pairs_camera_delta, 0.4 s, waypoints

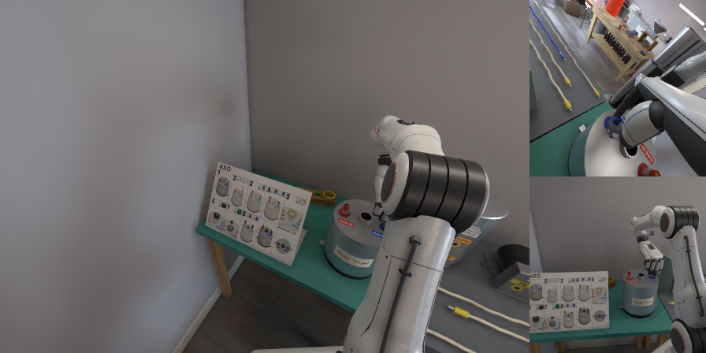R 406 151 696, 2 80 60, -1 60 -80, 7, tips 24 46 176, 22 85 178, 10 64 89, -14 61 79, -31 59 72. Base. Camera 787, 0 -79 -61

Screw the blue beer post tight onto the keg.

position x=+2 y=+0 z=+1 rotation rx=+0.1 ry=+18.1 rz=+14.1 grip=-7 thumb thumb_x=+3 thumb_y=+10 thumb_z=-3 index index_x=+2 index_y=-12 index_z=-4 middle middle_x=+0 middle_y=+0 middle_z=+1 ring ring_x=+0 ring_y=+0 ring_z=+0 little little_x=+1 little_y=+0 little_z=+1 | base forward=+0 left=+0 turn_left=+0.0
